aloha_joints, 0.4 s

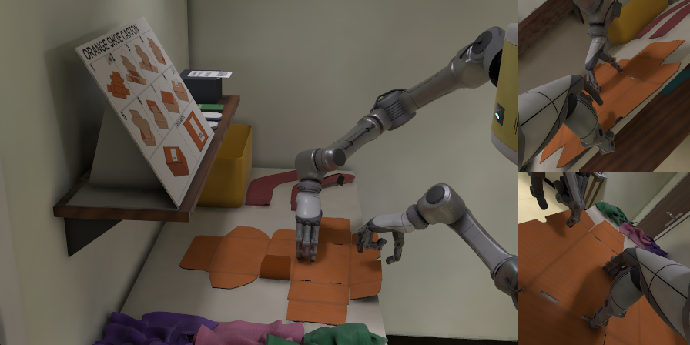R joints 31 48 -56 101 77 -48 -42, 534 -180 17, 2 2 -100, 13 99 2, 97, tips 9 -6 134, 25 109 135, 5 105 135, -11 109 131. L joints 5 10 -74 107 -36 -72 62, 377 -88 44, 22 -7 -97, -93 30 -23, 39, tips 13 -13 128, 16 -89 129, 7 -47 80, -10 -44 71. Torso joints 850. Base. Camera 673 1338 803, 0 -94 -35, -100 -1 1
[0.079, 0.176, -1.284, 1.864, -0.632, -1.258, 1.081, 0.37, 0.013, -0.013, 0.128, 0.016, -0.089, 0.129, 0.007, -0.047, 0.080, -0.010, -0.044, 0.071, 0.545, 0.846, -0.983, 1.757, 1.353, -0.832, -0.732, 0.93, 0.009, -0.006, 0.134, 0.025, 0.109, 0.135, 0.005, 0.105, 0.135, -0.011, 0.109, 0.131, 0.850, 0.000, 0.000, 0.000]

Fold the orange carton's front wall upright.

[0.078, 0.169, -1.275, 1.780, -0.640, -1.190, 1.120, 0.37, 0.013, -0.014, 0.128, 0.016, -0.089, 0.129, 0.007, -0.047, 0.080, -0.010, -0.043, 0.071, 0.544, 0.829, -1.000, 1.722, 1.337, -0.839, -0.723, 0.77, 0.012, 0.007, 0.136, 0.025, 0.109, 0.136, 0.004, 0.089, 0.138, -0.011, 0.110, 0.131, 0.849, 0.000, 0.000, 0.000]
